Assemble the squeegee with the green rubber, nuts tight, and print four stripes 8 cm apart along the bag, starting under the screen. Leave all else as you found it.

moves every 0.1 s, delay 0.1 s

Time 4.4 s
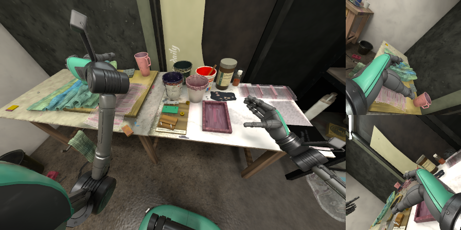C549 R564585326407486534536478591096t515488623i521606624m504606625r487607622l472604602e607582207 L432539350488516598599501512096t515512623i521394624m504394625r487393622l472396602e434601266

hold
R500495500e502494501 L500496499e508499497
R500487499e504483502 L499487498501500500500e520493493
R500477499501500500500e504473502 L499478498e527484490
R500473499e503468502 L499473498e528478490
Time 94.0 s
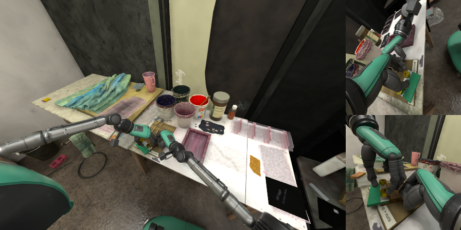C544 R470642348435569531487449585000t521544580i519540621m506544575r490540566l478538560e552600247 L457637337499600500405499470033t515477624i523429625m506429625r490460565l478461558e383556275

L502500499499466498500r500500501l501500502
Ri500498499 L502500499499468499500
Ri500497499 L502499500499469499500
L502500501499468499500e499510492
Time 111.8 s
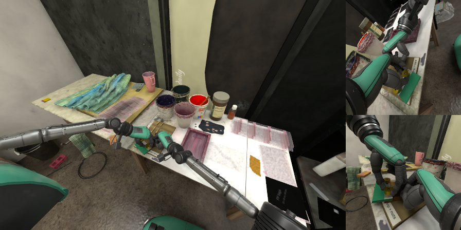C544 R467643346433569527482449584000t521544580i517549625m506544575r490540566l478538560e555597252 L456640338500600500401500484016t516467624i524434626m505439624r490459557l478458552e386555280

Ri498508502 L498501498t501489496r500499499
hold
Ri498506501 Li499512496m500507497
L498501499499501500500t501495499i500506499m500503499
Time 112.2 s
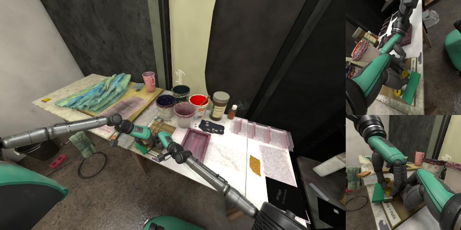C544 R467643346433569527482450584000t521544580i517551625m506544575r490540566l478538560e555597252 L456640338500600500400500490016t515468623i523435626m505439624r490458556l478458551e386555280

Ri498504500 L498500498499502500500t501500500i500499500m500499500r500501500
Ri498505501 L498498498499493501500t501501500
Ri499504500 L498494498498479501500t501502500i499498500m500499500
L499491498498468500500t500503500m500499499
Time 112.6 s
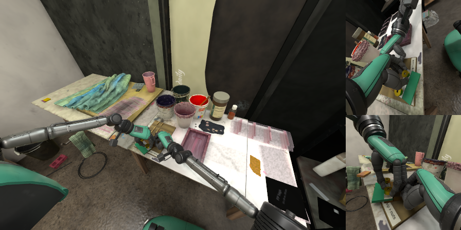C544 R467643346434569528482449584000t521544580i517550625m506544575r490540566l478538560e555597252 L455640338499600500401499484020t515469623i524432626m505435625r490459556l478458551e385553279

L500491499499466499500t500504500i500498499m500499498
L501494499500468499500t500506501i500495499m500496499r500500503l500500502
L502497499499471499500t500506501i500497500m501494501r500501503l501502505
L502499500499471499500i500499500r500501507l500501503
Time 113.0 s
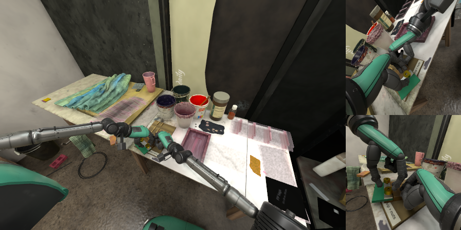C544 R467643346434570528482449584000t521544580i517550625m506544575r490540566l478538560e555597252 L455637337499600499419499441029t515474624i523429625m505432624r490459558l478458552e381548275

L501500500499469500500t500503500l501502505
L501500501499466500500l500501504
Ri498505501 L501500502499464500500r500500502
L501500502500460500500r500500502
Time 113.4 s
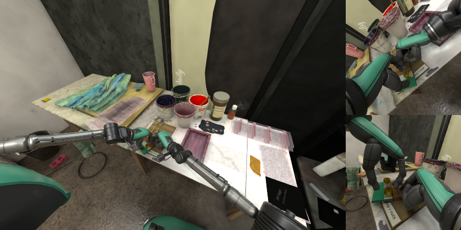C544 R467643346434570528482449584000t521544580i517550625m506544575r490540566l478538560e555597252 L456637337500600498454499411034t515477624i523429625m506429625r490460564l478461558e382551275

L501501502500452501500r500500502l501500501
L501501503499446501500
L500502503499443500500e529539520
L500503503499443501500
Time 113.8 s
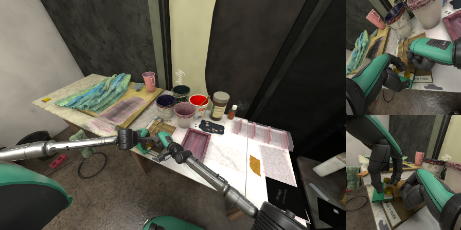C544 R467643346434570528482449584000t521544580i517551625m506544575r490540566l478538560e555597252 L456636337500600499522499402034t515478624i523429625m506429625r490460566l479461559e389564280

L500505503498444501500
L500506502498456501500
L500504500498477501500
L500502500
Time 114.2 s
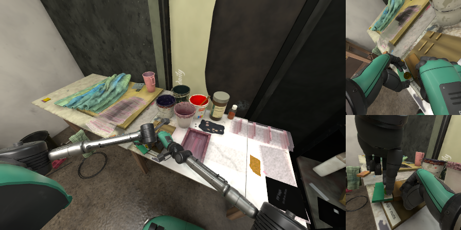C544 R467643346434569528482449584000t521544580i517551625m506544575r490540566l478538560e555597252 L456638338500600500579500439034t515478624i523429625m506428625r490460566l479461559e402576285

hold
hold
L500506501500499500500t500495500i500505500m500506500
L500510502t500489500i500511500m500511500
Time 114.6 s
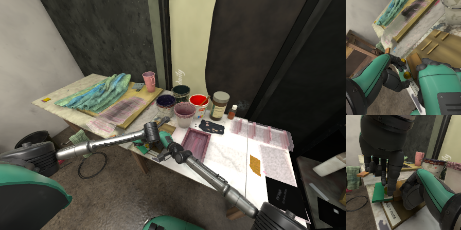C544 R467643346434570528482449584000t521544580i517551625m506544575r490540566l478538560e555597252 L456638337500600499580500441034t515477624i523429625m506429625r490460566l479461559e402576285

L500508501501502500500t501490498i500504499m500505498r500500499l500500499
L500503501501507500500t500501500i500501500m500502500r500500501l500501500e495494500
Ri499504500 L499501501500517500500t500500499i500501500m500501500
L499501501500526500500t501484496i499510498m500509498r500500499l500500499
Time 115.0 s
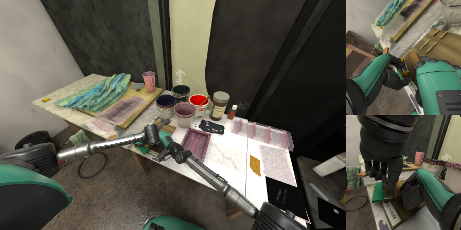C544 R467643346434570528482449584000t521544580i517551625m506544575r490540566l478538560e555597252 L456640338500600500576500436022t515472624i523434625m506435625r490460566l479461559e400574285

L500501499500531500500t503467487i498518494m499517493r500500497l500500497
L499500499500533500500t505459479i497521491m499520489l501500497
L499500499500533500500t504462481m499519490r500500497l501499497
L499500499501533500500t503464483i497521492r500500497
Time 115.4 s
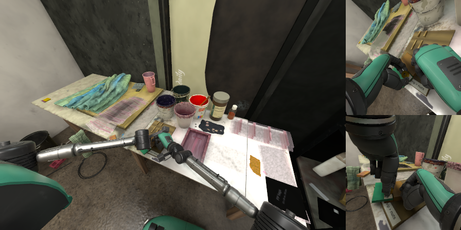C544 R467643346434569528482449584000t521544580i517550625m506544575r490540566l478538560e555597252 L456640337499600500541500409015t517468623i523437625m506438625r490460563l479461557e391566281

L499500500501533499500t501467485i497520493m499517492r500500497l500500498
L499500499500531499500t500470487i498518494m499515493r500500497l500500498
L500500499500520500500t500474489i497515494m499513494r500500497l500500498
Lt499478492i498514495m499512495l500499498
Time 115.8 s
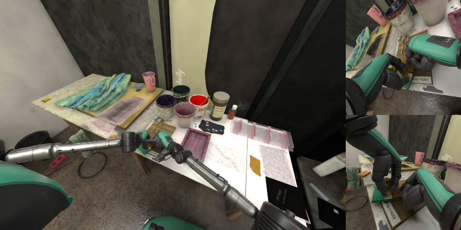C544 R467643346434569528482449584000t521544580i517550625m506544575r490540566l478538560e555597252 L456640338500600500502500400016t517468623i524436626m506438625r490460560l479461554e386560277

Lt498482494i498513496m501510496r500499498l500499498
Ri498505501 Lt498483495i498514496
Lt498487496i498510497m500508497
L500501500499501499500t499495499i499503499m499503499
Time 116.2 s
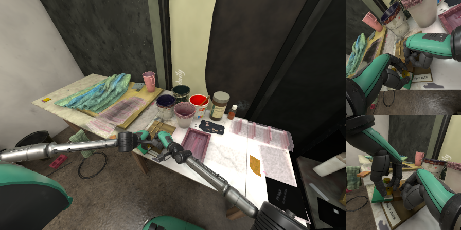C544 R467643346434569528482449584000t521544580i517550625m506544575r490540566l478538560e555597252 L456640338499600501496500400016t517468624i524436626m506438625r491459558l479459552e385558277

L500500500499499499500t500500499i500499500m499500500r500501501l500500501
L500494500499484500500t500501500i500499500m500499500
Ri498505501 L500489501499466500500t500502499i500499499m500499499e514516512
L500490502499456500500i500498499m500498499e522524516
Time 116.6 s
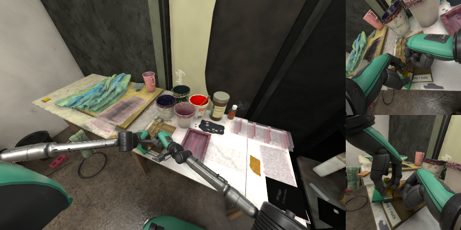C544 R467643346434570528482449584000t521544580i517550625m506544575r490540566l478538560e555597252 L456639337500600500510500401020t517469624i524433626m505436626r491460559l478459553e388561279

L501496502499454500500t500506500i500495500m500495500r500500501l500501501e528529517
L501502502499453500500t499507501m501493500r500500502l501502503e532532516
L500505503499456500500t498506501r499499505
L500504502499472501500r499500505l501502503
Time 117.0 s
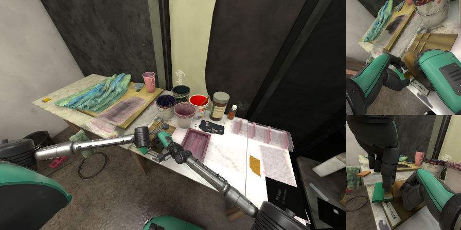C544 R467643346434570528482449584000t521544580i517551625m506544575r490540566l478538560e555597252 L456637338501600500569500427030t517475624i524429626m505430625r491460560l479461554e399573285

L500502501499489501500r500499503l500500502
Lt499501500r500500502l500500502
Lr500500502
L500501501500500500500t500497500i500504499m500502500l500499503
